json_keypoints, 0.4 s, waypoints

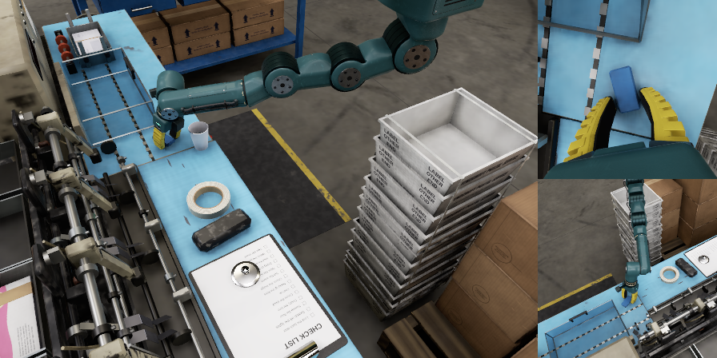R 551 -355 11, 14 -28 -95, -89 -45 0, 42. Camera 707 624 827, -32 -61 -73, -88 47 0
{"arm": {"points": [534.2, -322.1, 125.1, 578.5, -341.4, 10.9, 523.0, -369.4, 11.0]}}

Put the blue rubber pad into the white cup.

{"arm": {"points": [534.1, -321.8, 124.8, 571.0, -344.7, 10.6, 530.0, -365.4, 10.7]}}
